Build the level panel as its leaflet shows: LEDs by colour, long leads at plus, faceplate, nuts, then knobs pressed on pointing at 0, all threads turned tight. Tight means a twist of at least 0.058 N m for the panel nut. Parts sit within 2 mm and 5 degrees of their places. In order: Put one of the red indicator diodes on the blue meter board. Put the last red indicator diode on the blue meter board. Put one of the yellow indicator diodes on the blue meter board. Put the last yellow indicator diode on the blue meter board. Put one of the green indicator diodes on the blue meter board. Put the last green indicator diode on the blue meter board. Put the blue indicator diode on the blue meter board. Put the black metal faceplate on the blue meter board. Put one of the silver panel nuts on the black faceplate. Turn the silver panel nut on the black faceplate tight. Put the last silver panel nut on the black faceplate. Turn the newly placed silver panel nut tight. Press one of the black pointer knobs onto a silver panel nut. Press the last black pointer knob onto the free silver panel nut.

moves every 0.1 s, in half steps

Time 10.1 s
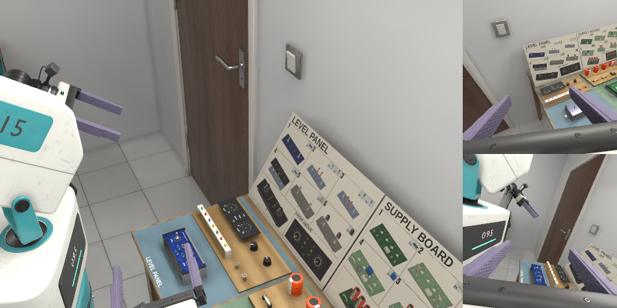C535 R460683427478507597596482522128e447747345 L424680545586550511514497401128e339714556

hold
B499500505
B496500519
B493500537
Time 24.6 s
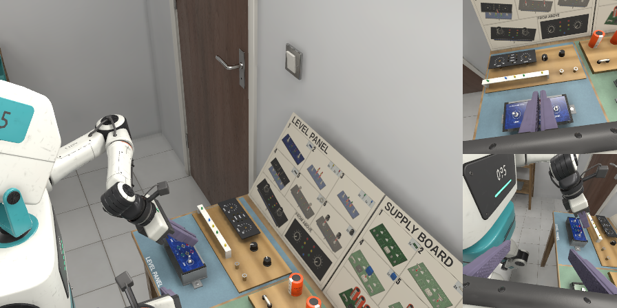C535 R444719430470561573593500538128e453739338 L471743499557578526542500409004e416693554

hold
L500500500501500502500
L500502500503500503500
L500504500
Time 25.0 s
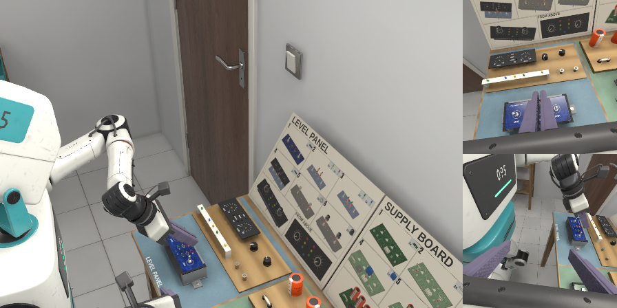C535 R444719430470561573593500538128e453739338 L471743499557578527542501409004e416693554

L500504500
L500504500
L500504500
L500504500
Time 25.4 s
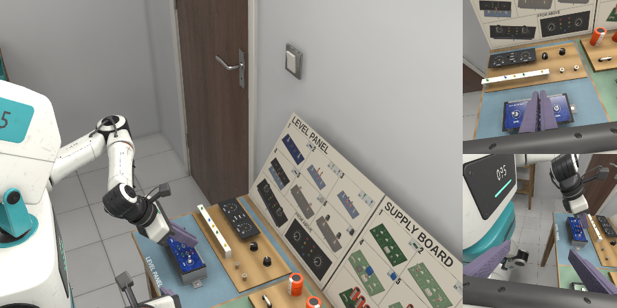C535 R444719430470561573593500538128e453739338 L471744499556578527542501409004e416693554

L500504500
hold
hold
hold
L500500500503500500500
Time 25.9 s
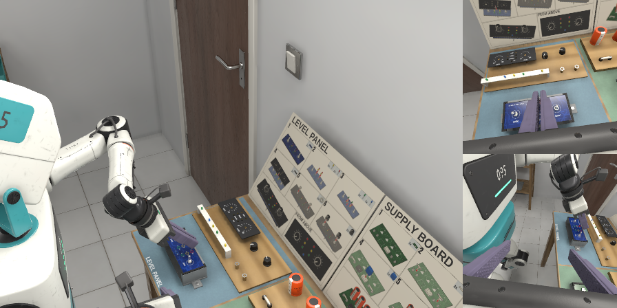C535 R444719430470561573593500538128e453739338 L471744499556578527542501409004e416694554

L500500500504500502500
L500502500504500502500
L500504500
L500506500
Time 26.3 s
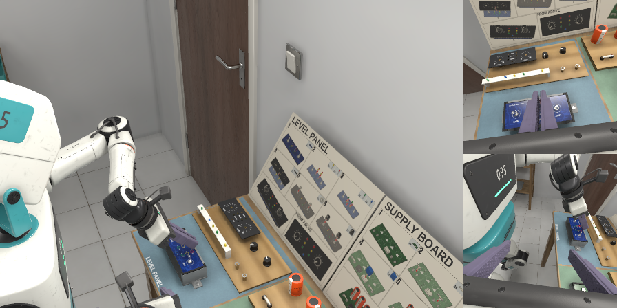C535 R444719430470561573593500538128e453739338 L471745499556578529542504409004e417693552

L500510500497500500500
L500510500496500498500
L498510501497500497500
L498510501497500497500
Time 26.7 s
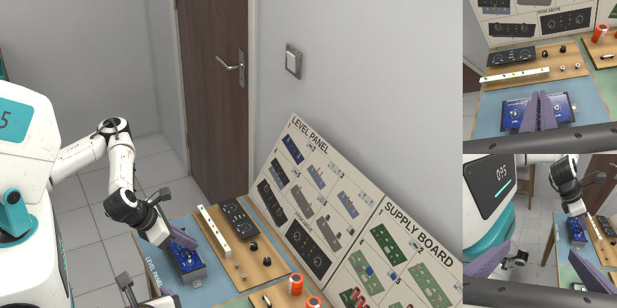C535 R444719430470561573593500538128e453739338 L471747499556578528542502409004e416695553

L500510500
L500510500497500500500
L500508500
L500504500
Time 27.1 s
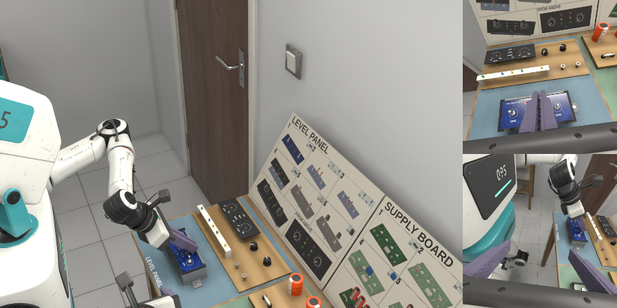C535 R444719430470561573593500538128e453739338 L471749499557578526542500409004e415697554

L500502500
hold
hold
L500500500500500500507
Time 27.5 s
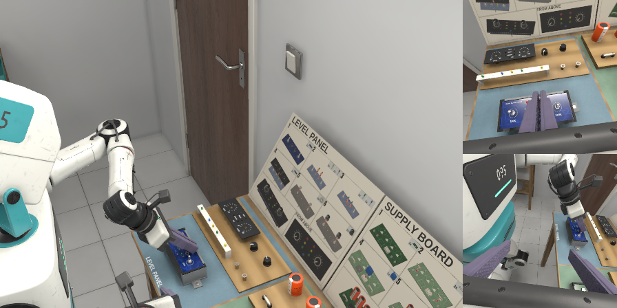C535 R444719430470561573593500538128e453739338 L471749499557578526542500409004e415697554

hold
hold
hold
L500494500
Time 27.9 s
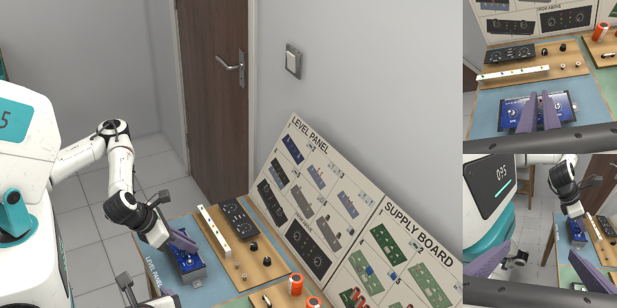C535 R444719430470561573593500538128e453739338 L471749499557578526542500409011e415697554

L500484500
L506474511
L517466530
L529474554
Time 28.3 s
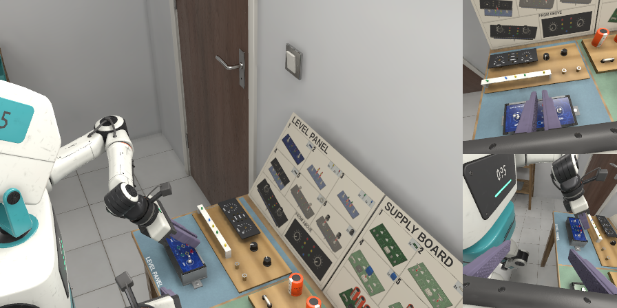C535 R444719430470561573593500538128e453739338 L473744502557578526542500409011e413694556

L537492573
R500500500 L542506582e445502538
L543514584
L536520569500500500500
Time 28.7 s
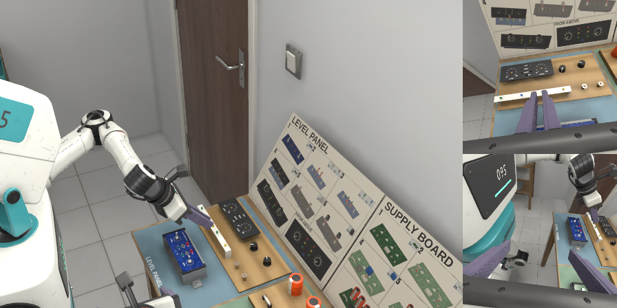C535 R444719430470561573593500538128e453738338 L482744519557578526542500409011e402695564

L521534545
L509534521
L502524506
L500512500
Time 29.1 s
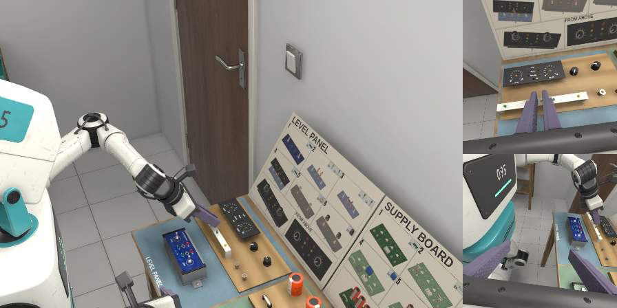C535 R444719430470561573593500538128e453739338 L485751525556578526542500409011e399698566

hold
L502502499
hold
hold
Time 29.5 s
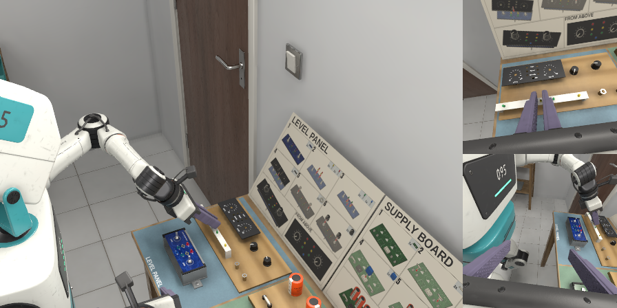C535 R444719430470561573593500538128e453739338 L485751525557578526542500409011e399699565

hold
L499498498
hold
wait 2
L500500500498500501495
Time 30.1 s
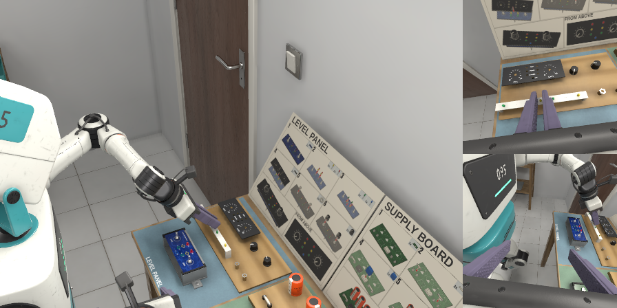C535 R444719430470561573593500538128e453739338 L485751524557578526542500409011e399698565

hold
L501500502500500500500
hold
L500500500
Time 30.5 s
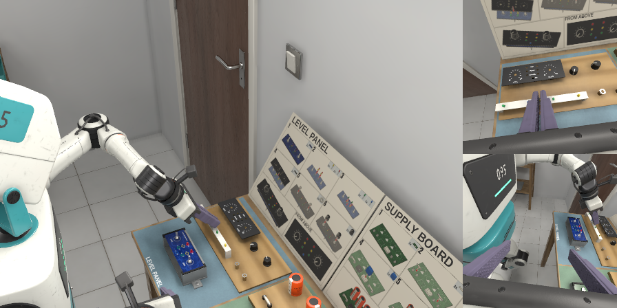C535 R444719430470561573593500538128e453739338 L485751525556578526542500409004e399698565

hold
L500496500
L500486500
L500474500
L499464498
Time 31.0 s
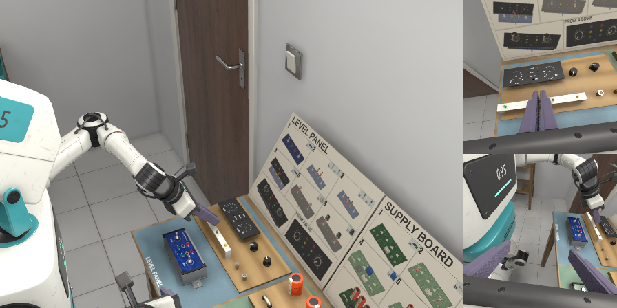C535 R444719430470561573593500538128e453739338 L485748525557578526542500409004e399697565

L492462494
L483462483
L469470466
L452486449e517480489
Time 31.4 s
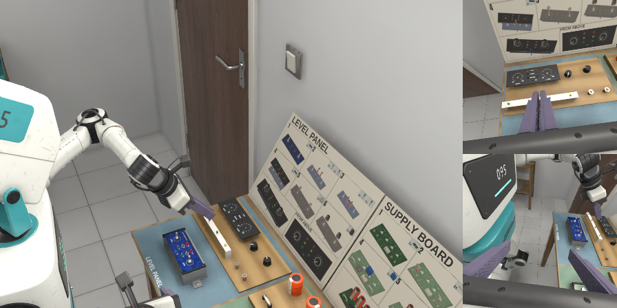C535 R444719430470561573593500538128e453739338 L481740521557578526542500409004e400694565

L442496439
L439498436
L447504445
L460512458
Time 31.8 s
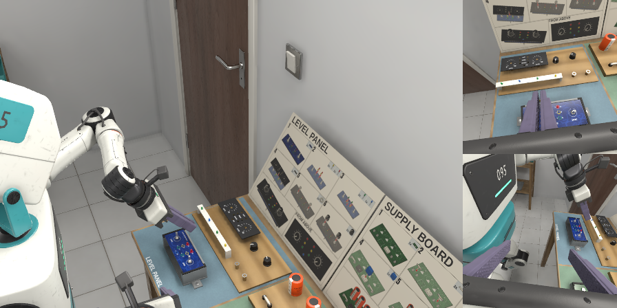C535 R444719430470561573593500538128e453739338 L468740508557578526542500409004e406691561

L475516474
L488514489
L497510497
L500506500
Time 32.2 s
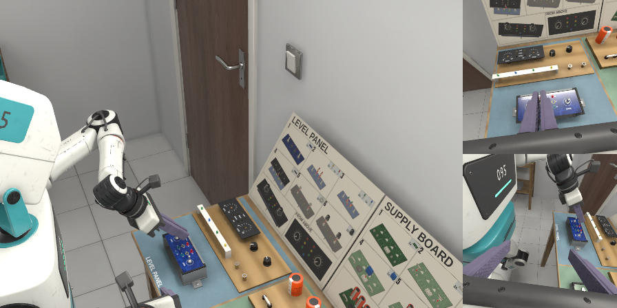C535 R444719430470561573593500538128e453739338 L465743504557578526542500409004e409693560

hold
hold
L500502500
hold
L500504500
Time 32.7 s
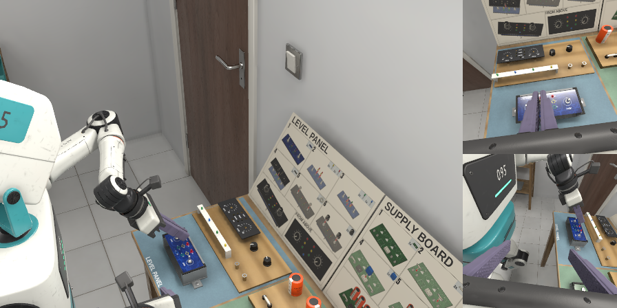C535 R444719430470561573593500538128e453739338 L465743504556578526542500409004e409693560

L500504500
L500504500
L500504500
L500504500
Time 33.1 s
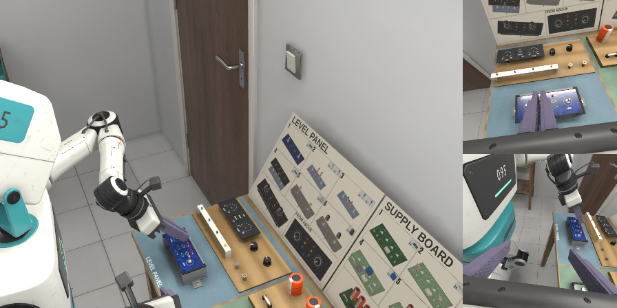C535 R444719430470561573593500538128e453739338 L465744504556578526542500409004e409693560

L500504500
hold
hold
hold
L500500500501500502500
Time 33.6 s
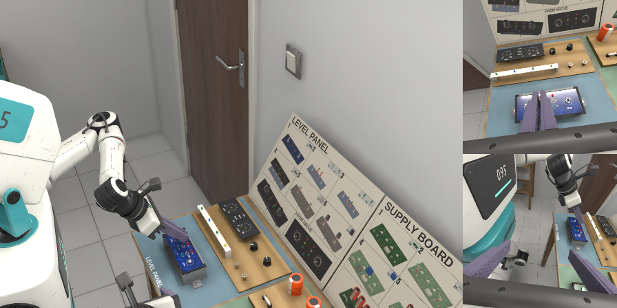C535 R444719430470561573593500538128e453739338 L465745504556578526542500409004e409694560

L500500500504500502500
L500502500504500502500
L500504500
L500506500
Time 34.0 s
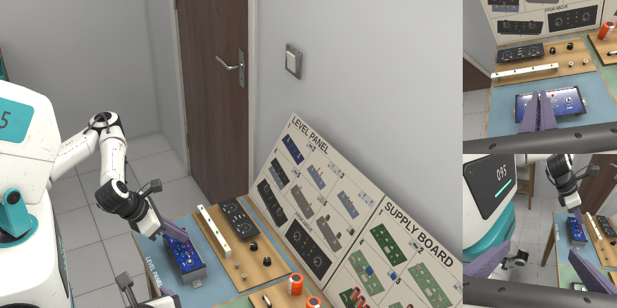C535 R444719430470561573593500538128e453739338 L465745504555579528542502409004e410694559

L500508500497500500500
L498510501
L498510501499500498500
L500512500499500498500
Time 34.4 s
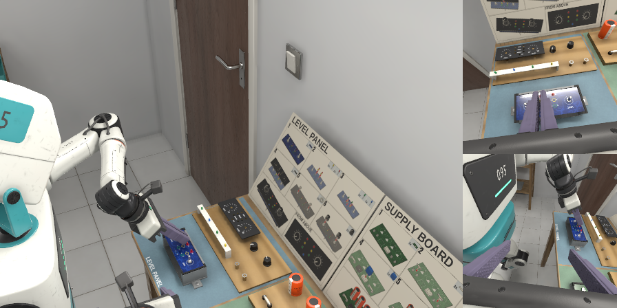C535 R444719430470561573593500538128e453739338 L465747504556579527542501409004e409695559

L500512500
L500510500
L500506500
L500504500
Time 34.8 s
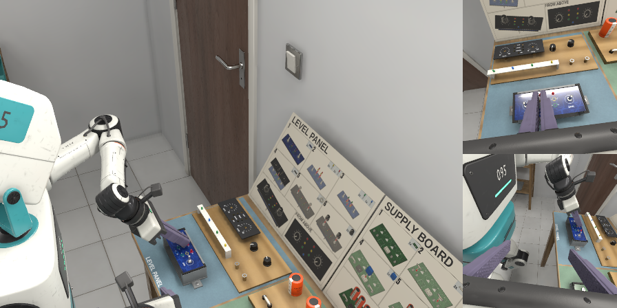C535 R444719430470561573593500538128e453739338 L465749504556579526542500409004e409696560

hold
hold
L500500500500500500507
hold
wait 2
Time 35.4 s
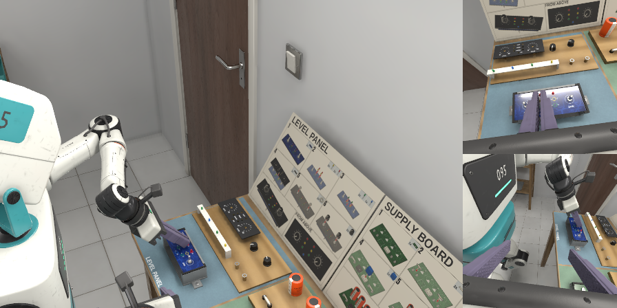C535 R444719430470561573593500538128e453739338 L465749504556578526542500409010e409696560

hold
hold
L500498500
L500490500
L503478500
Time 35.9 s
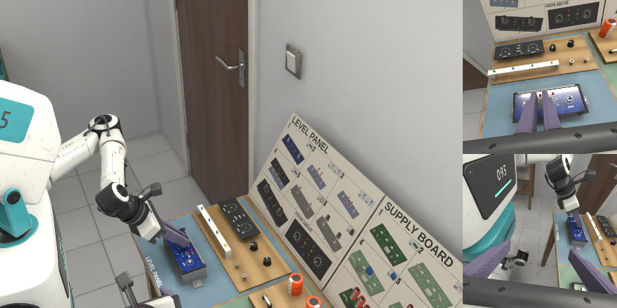C535 R444719430470561573593500538128e453739338 L465748504556579526542500409011e409696560

L521468501
L545468501e509476492
L571482504
L586500504
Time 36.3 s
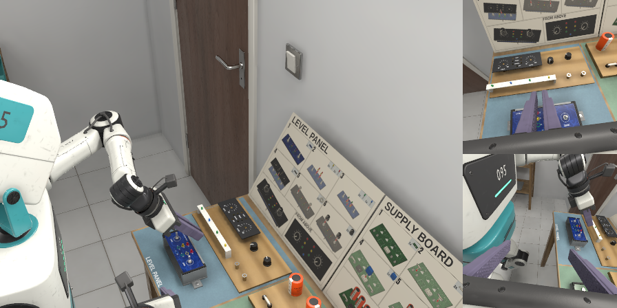C535 R444719430470561573593500538128e453739338 L477743505556579526542500409011e411692558

L592510504
L588516505500502497500
L562528503
L534538500
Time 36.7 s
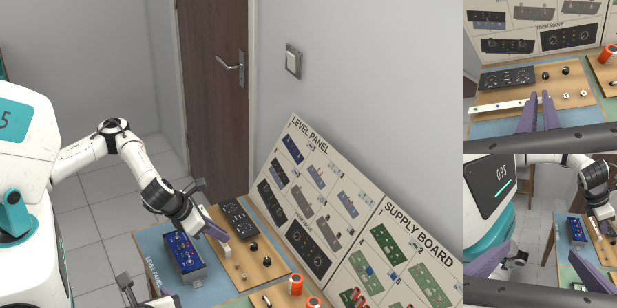C535 R444719430470561573593500538128e453739338 L492746506556578526542500409011e417695553

L516532500
L506518501
L500508500
hold
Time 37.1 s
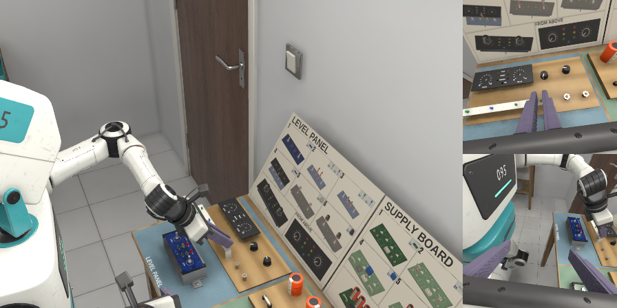C535 R444719430470561573593500538128e453739338 L494751506557578526542500409011e417698553

hold
hold
L500500500500500500495
hold
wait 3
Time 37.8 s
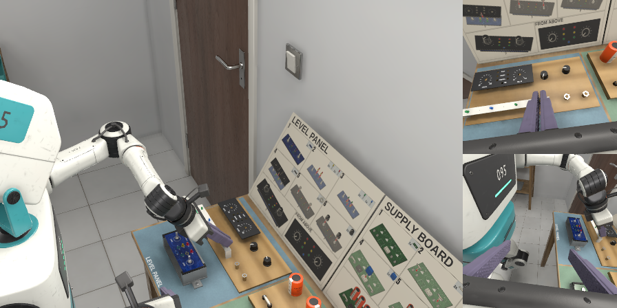C535 R444719430470561573593500538128e453739338 L494751506557578526541500409004e417698553

hold
L500496500
L500488500
L500476500
L500464500e502476496
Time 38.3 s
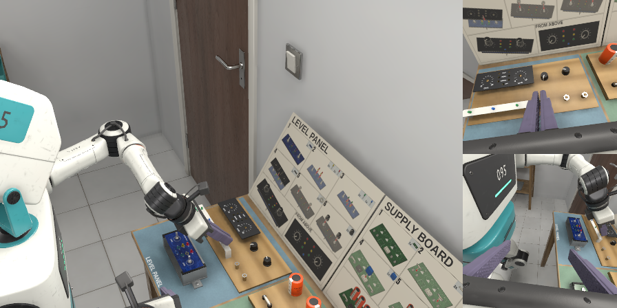C535 R444719430470561573593500538128e453739338 L494748506557578526542500409004e417697553

L486458496e499472498
L464460488e496476501
L439470480500498500500e492480506
L415486472
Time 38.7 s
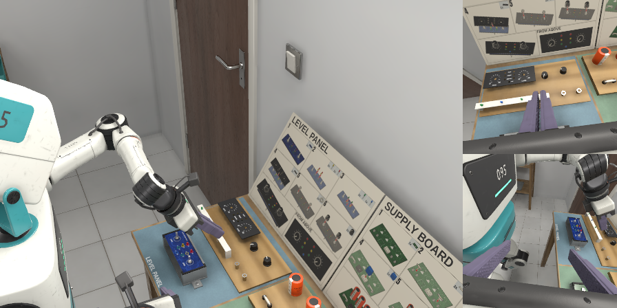C535 R444719430470561573593500538128e453739338 L486740503557578526542500409004e416691554

L409498472
L417506475
L442512483
L471518490
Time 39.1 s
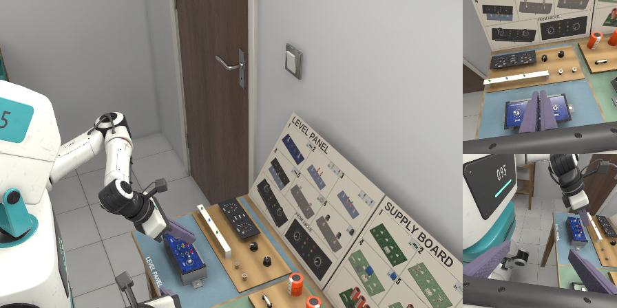C535 R444719430470561573593500538128e453739338 L470740498557578526542500409004e416691554

L492516496
hold
L500502500
hold
hold
